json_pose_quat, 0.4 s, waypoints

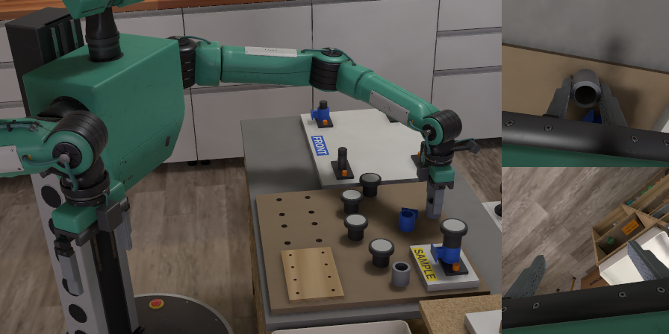R 424 -512 331, 0 0 -100, 0 100 0, 110. L 753 297 47, 0 0 -100, 52 -86 0, 37. Base. Camera 1037 -1128 942, -42 77 -48, 89 46 -5
{"right": {"position": [0.424, -0.512, 0.331], "rotation": [0.001, 0.000, -1.000, -0.001], "gripper": 0.110}, "left": {"position": [0.753, 0.297, 0.047], "rotation": [0.002, 0.964, 0.267, 0.000], "gripper": 0.037}, "base": [0.000, 0.000, 0.000]}

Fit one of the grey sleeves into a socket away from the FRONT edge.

{"right": {"rotation": [0.000, 0.000, -1.000, -0.001]}, "left": {"position": [0.737, 0.327, 0.098], "rotation": [0.003, 0.964, 0.267, 0.000], "gripper": 0.026}}
